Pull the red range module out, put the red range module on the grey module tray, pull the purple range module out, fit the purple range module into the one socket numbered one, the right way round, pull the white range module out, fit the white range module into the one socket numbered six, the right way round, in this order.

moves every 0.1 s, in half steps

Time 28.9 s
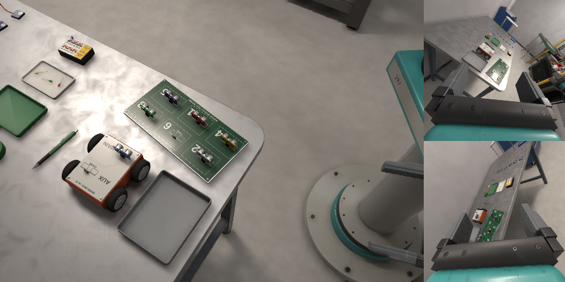C559 R526626449403520488501555583094 L557613294408521532522462590094

L500500500500500500466
L493508508501500496500
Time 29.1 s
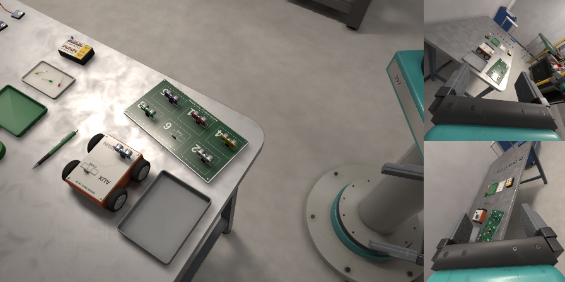C559 R526626449403520488501555583094 L557613294408521532522462590084

L483518522502500489500
L469532542504502480500
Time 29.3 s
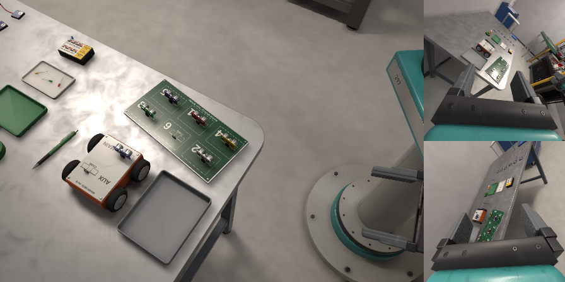C559 R526626449403520488501555583094 L554616298409526532520460589066

L458544556507502471500
L449554567505500464500
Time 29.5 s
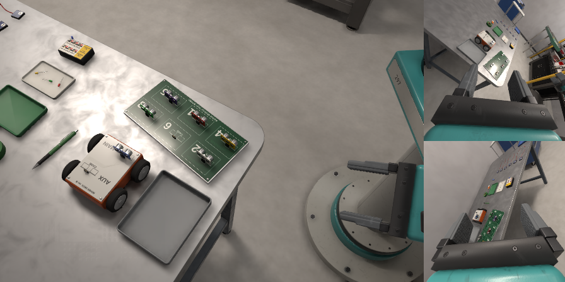C559 R526626449403520488501555583094 L549621305413536534516455588060

L446556570502498464500
L445558571499498465500
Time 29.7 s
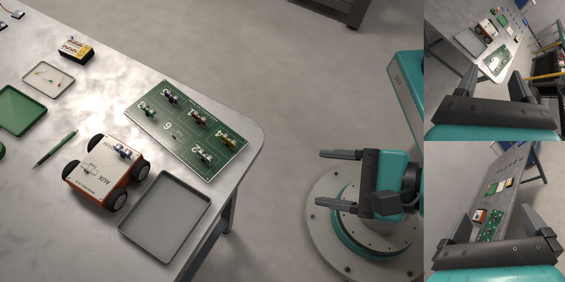C559 R526626449403520488501555583094 L543628312418547533509454588060

L444558573498496463500
L444556573495492466500
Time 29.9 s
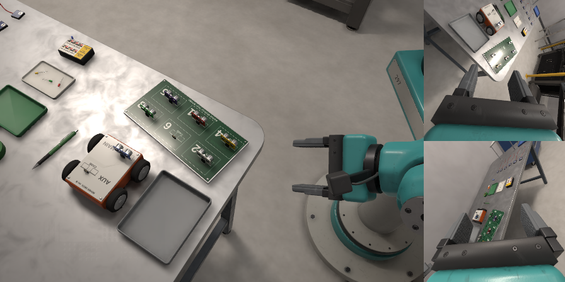C559 R526626449403520488501555583094 L536634321425559531501454589060

L446556570494490468500
L448558571491488468500
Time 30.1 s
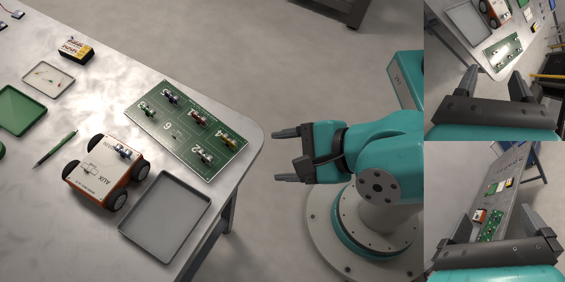C559 R526626449403520488501555583094 L531640328432568526491457590060

L445556571490486469500
L445556569488484474500
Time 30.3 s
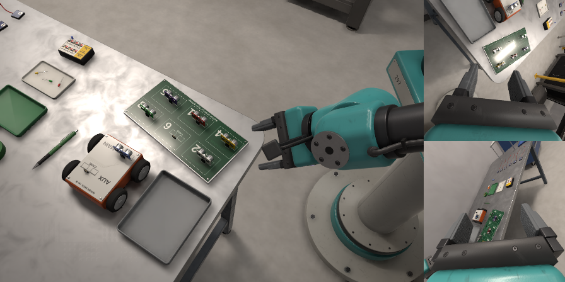C559 R526626449403520488501555583094 L524647336439577519482463591060

L445554569487482475500
L442554569486478477500
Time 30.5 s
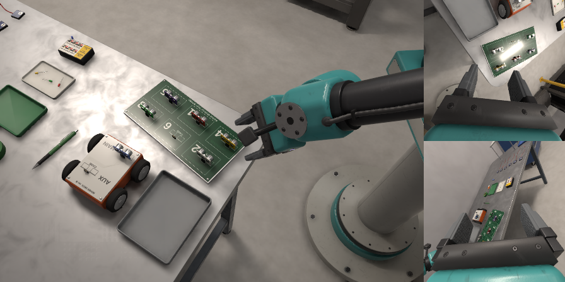C559 R526626449403520488501555583094 L518653344445583511472470591060

L442554569483476480500
L445554569483474483500
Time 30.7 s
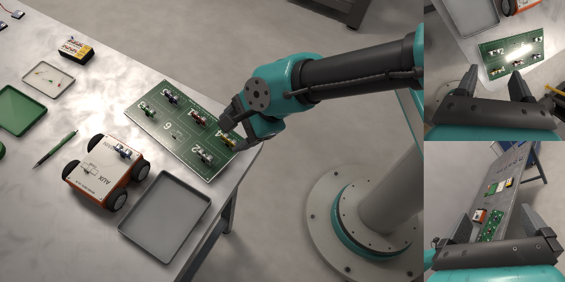C559 R526626449403520488501555583094 L512659352451587500461478589060

L445554569483472485500
L443552567482472487500
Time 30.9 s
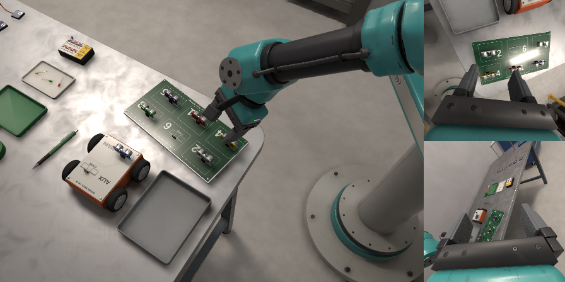C559 R526626449403520488501555583094 L506665359457590490450486586060

L442552569484468488500
L446550564485468492500
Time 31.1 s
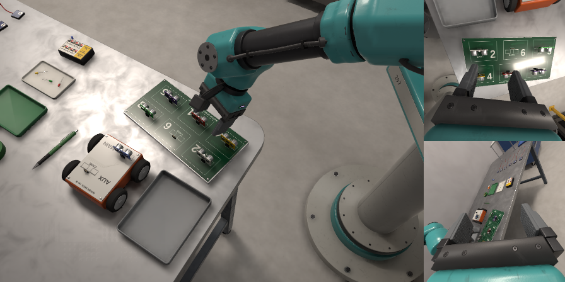C559 R526626449403520488501555583094 L500671367463590479440493579060

L449548561486468495500
L459536549489474498500
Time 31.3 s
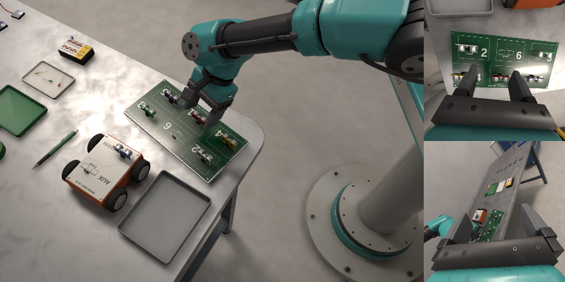C559 R526626449403520488501555583094 L495676373467590470431499572060

L471528536493482499500
L484514518496490502500
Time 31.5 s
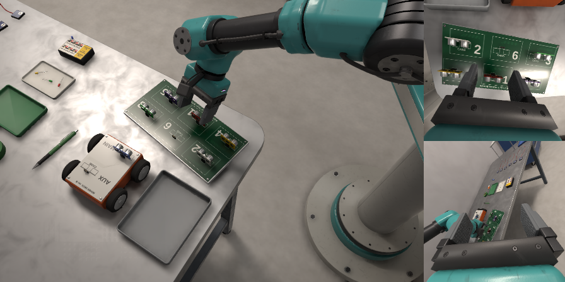C559 R526626449403520488501555583094 L492678376469589466427501568060

L493506508499496502500
hold
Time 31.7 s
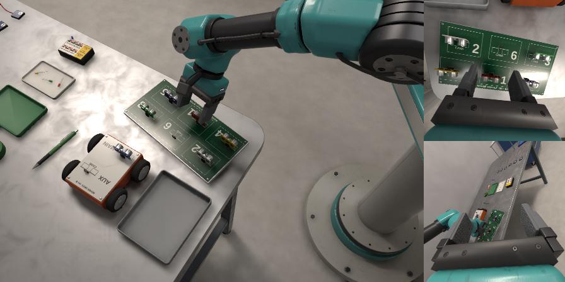C559 R526626449403520488501555583094 L492678377469589466426500567060

hold
hold
L500512497
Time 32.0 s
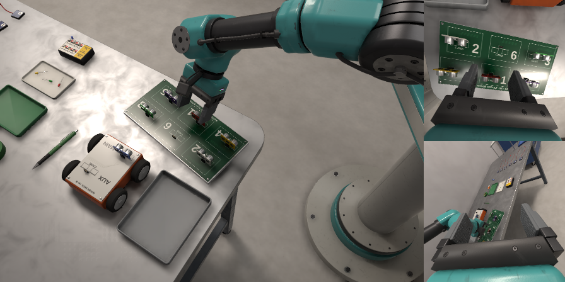C559 R526626449403520488501555583094 L492678377469589466426500567060

L500524494
L500534494501500498500
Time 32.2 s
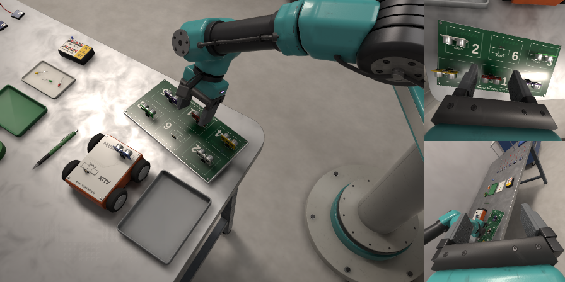C559 R526626449403520488501555583094 L492681376469589466426500567060

L500534497
L500530500
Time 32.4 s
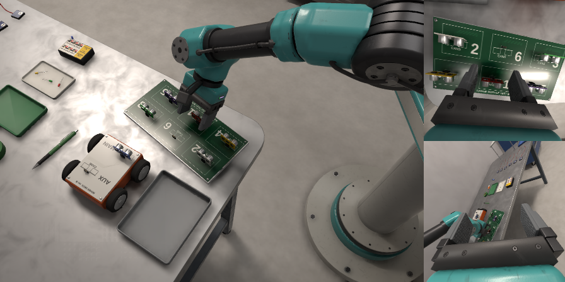C559 R526626449403520488501555583094 L492685376470589466426500567060

L502524501
hold
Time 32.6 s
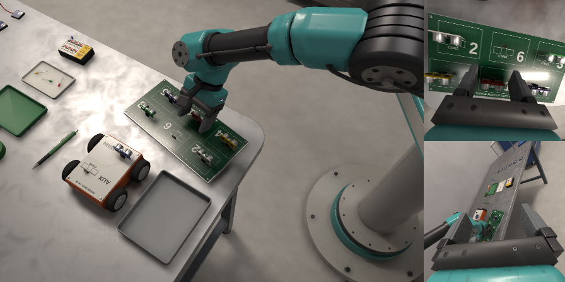C559 R526626449403520488501555583094 L492687376470589466426500567060

L500504500
hold
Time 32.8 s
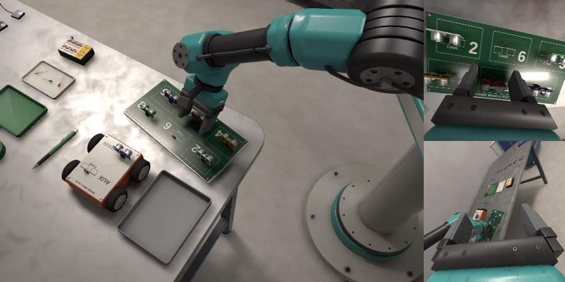C559 R526626449403520488501555583094 L492688376470589466426500567060

hold
L500500500500500500460
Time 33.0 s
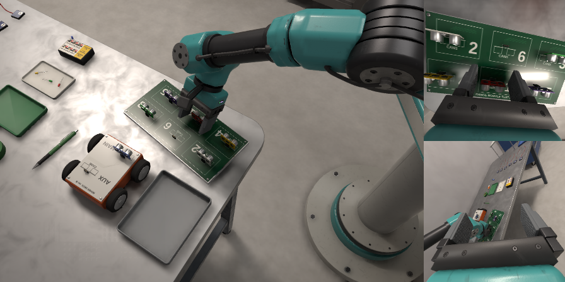C559 R526626449403520488501555583094 L492688376470589466426500567060

L500500500500500500460
L500500500500500500460
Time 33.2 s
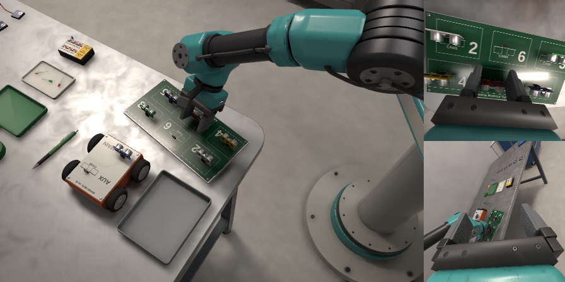C559 R526626449403520488501555583094 L492688376470589466426500567045

L500500500500500500460
L500500500500500500490
L500500500500500500490
L500500500500500500490
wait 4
L500496500
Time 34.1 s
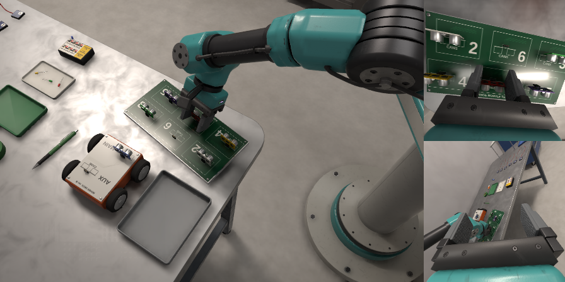C559 R526626449403520488501555583094 L492688376470589466426500567044

L500490500
L500486500
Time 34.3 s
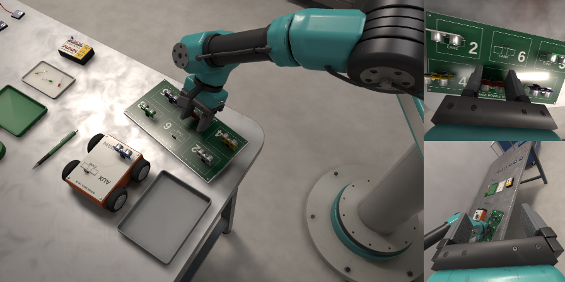C559 R526626449403520488501555583094 L492688376470589466426500567044

L500484500
L500480500
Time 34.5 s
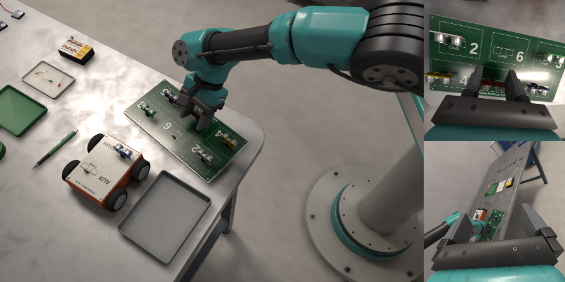C559 R526626449403520488501555583094 L492686376470589466426500567044

L500478500
L500484500
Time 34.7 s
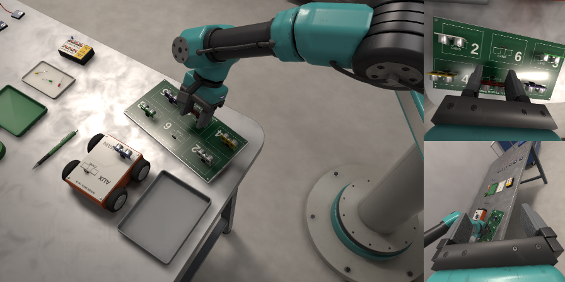C559 R526626449403520488501555583094 L492683376470589466426500567044

L500494500
hold
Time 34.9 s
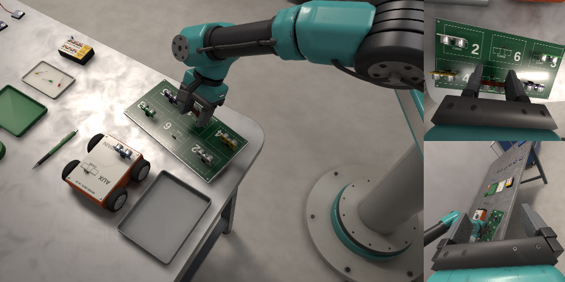C559 R526626449403520488501555583094 L492682376470589466426500567044

hold
L498482499
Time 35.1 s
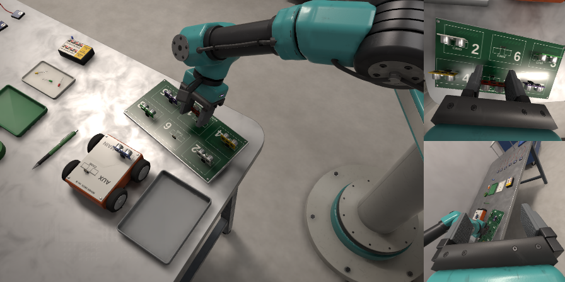C559 R526626449403520488501555583094 L492682376470589466426500567044

L498462496499500502500
L493442483497504503500
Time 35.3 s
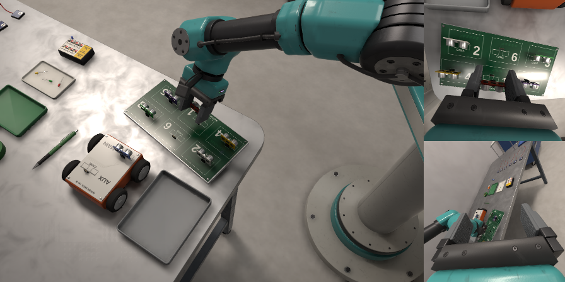C559 R526626449403520488501555583094 L491677375469589466426500568044

L488438465495508506500
L479450439492512512500
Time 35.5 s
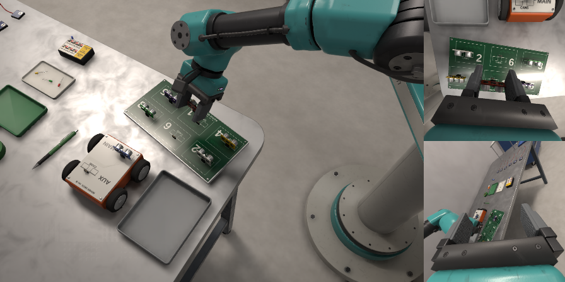C559 R526626449403520488501555583094 L490670370465587465429499571044

L472472420488516516500
L467488407486520519500
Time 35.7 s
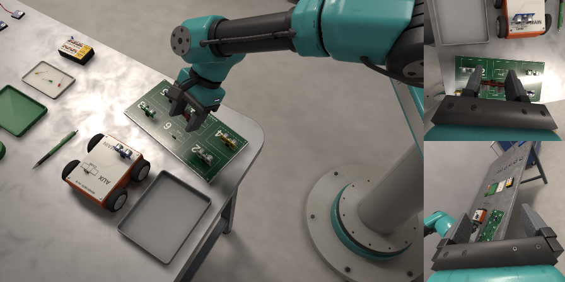C559 R526626449403520488501555583094 L486667361456582464434498575044

L464500404487520521500
L464504404487520521500
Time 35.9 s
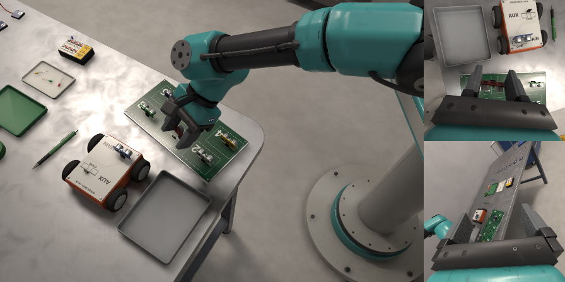C559 R526626449403520488501555583094 L482668350448577464440497580044

L464504404486520522500
L464504404486520522500
